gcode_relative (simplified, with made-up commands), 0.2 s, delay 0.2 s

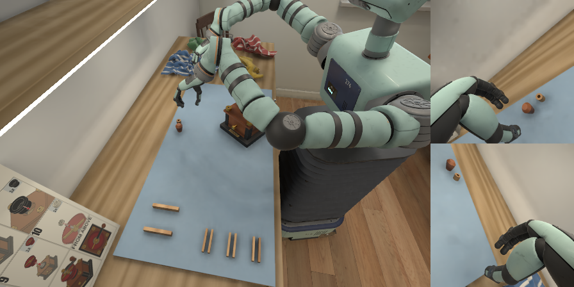R 569 -321 113, 0 0 -100, 97 25 0, 29, tips 13 19 105, 20 60 105, 6 60 105. L 631 -23 145, 0 2 -100, -100 -1 0, 37, tips 12 -15 104, 20 -64 105, 6 -65 105. Camera 598 555 594, -6 -65 -76, -100 9 0

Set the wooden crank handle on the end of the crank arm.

T1 G91 G1 X0.0 Y0.0 Z0.0 A0.0 B0.0 C0.0 S28.8
T2 G91 G1 X13.9 Y0.1 Z-26.0 A0.0 B0.1 C-0.2 S36.6
